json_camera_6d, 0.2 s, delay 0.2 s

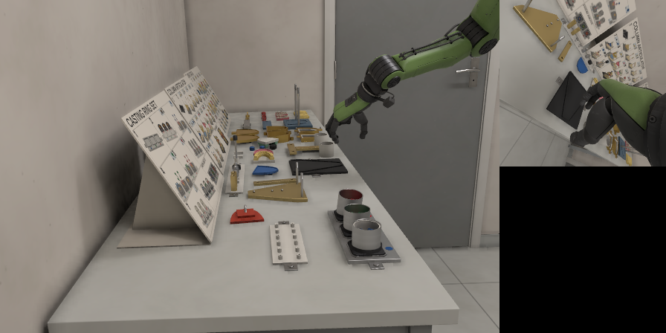R 287 -87 1306, 21 70 68, -98 9 20, 58, tips 15 10 124, 24 83 125, 6 84 125, -10 40 66. Base. Camera 406, -4 -96 -28
{"arm": {"position": [0.287, -0.087, 1.306], "rotation": [-0.077, 0.708, -0.702, -0.976, 0.091, 0.199], "gripper": 0.058, "thumb": [0.015, 0.010, 0.124], "index": [0.024, 0.083, 0.125], "middle": [0.006, 0.084, 0.125], "ring": [-0.010, 0.040, 0.066]}, "base": [0.000, 0.000, 0.000]}

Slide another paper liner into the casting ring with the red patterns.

{"arm": {"position": [0.260, -0.118, 1.402], "rotation": [-0.317, 0.736, -0.597, -0.905, -0.048, 0.422], "gripper": 0.058, "thumb": [0.015, 0.010, 0.124], "index": [0.024, 0.083, 0.125], "middle": [0.006, 0.083, 0.125], "ring": [-0.010, 0.040, 0.065]}, "base": [0.000, 0.000, 0.000]}
